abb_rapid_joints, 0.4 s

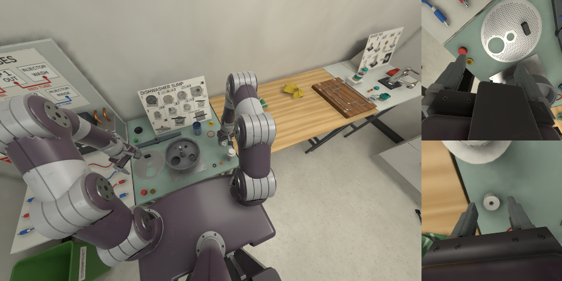R joints 14 43 30 98 0 9 -15, 396 -269 893, -1 0 -100, -3 100 0, 56. L joints 10 25 19 116 0 21 35, 385 246 1020, 0 0 -100, 71 -70 0, 94. Torso joints 828. Base. Camera 5 -24 1687, 47 -18 -86, -36 -93 0
T_ROB_R: MoveAbsJ [13.6,43.5,29.6,98.3,0.4,9.3,-15.4], vmax, fine, tool0;
T_ROB_R: g_MoveTo 56.0;
T_ROB_L: MoveAbsJ [10.1,24.8,19.0,115.5,0.3,20.9,35.1], vmax, fine, tool0;
T_ROB_L: g_MoveTo 94.0;
Set_torso [827.6];
Set_base [0.0,0.0,0.0];

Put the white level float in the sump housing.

T_ROB_R: MoveAbsJ [13.9,47.4,30.9,95.4,4.3,6.4,-19.6], vmax, fine, tool0;
Set_base [0.0,-0.2,0.0];
